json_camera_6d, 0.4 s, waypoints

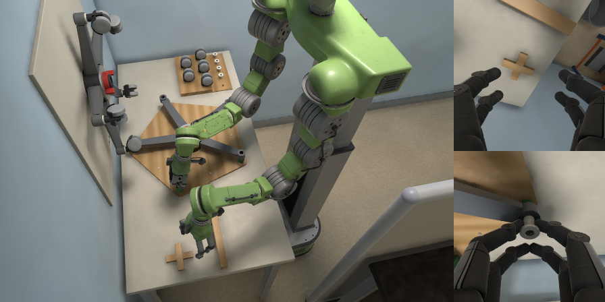R -198 113 1350, -26 62 74, 20 78 -59, 10, tips 19 -13 146, 18 14 146, -18 6 143, -18 -6 143. L -105 300 1153, -17 65 74, 55 69 -47, 78, tips 18 47 146, 18 -47 147, -18 -47 146, -18 47 147. Base. Camera 1259, 1 -57 -82
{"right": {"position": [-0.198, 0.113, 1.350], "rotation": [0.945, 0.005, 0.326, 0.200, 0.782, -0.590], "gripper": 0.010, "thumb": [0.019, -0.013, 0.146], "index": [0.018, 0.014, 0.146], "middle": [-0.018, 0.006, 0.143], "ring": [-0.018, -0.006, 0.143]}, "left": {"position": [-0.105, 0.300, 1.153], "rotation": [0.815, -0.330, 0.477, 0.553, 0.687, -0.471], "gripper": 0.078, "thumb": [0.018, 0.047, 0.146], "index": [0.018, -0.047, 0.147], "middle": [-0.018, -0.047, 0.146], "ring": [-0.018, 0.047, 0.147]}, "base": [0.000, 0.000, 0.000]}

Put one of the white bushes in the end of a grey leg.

{"right": {"position": [-0.198, 0.111, 1.347], "rotation": [0.919, 0.061, 0.391, 0.203, 0.775, -0.598], "gripper": 0.000, "thumb": [0.019, -0.004, 0.143], "index": [0.018, 0.001, 0.141], "middle": [-0.018, 0.002, 0.141], "ring": [-0.018, -0.002, 0.141]}, "left": {"position": [-0.106, 0.300, 1.153], "rotation": [0.815, -0.329, 0.477, 0.553, 0.687, -0.472], "gripper": 0.078, "thumb": [0.018, 0.048, 0.146], "index": [0.018, -0.048, 0.147], "middle": [-0.018, -0.047, 0.146], "ring": [-0.018, 0.047, 0.147]}, "base": [0.000, 0.000, 0.000]}
